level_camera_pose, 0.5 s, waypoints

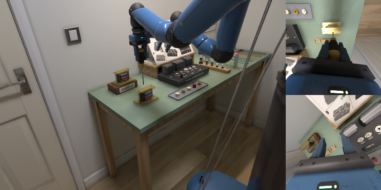R 102 303 1187, -34 83 44, 94 28 20, 50. L -31 280 943, 0 100 0, -89 0 -46, 30. Base. Camera 538, -4 47 88, 100 7 0
R526576547466583544594528520050 L492570486500600500411500454030 B500500500

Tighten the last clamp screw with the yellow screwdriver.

L500570491500600500492500400000
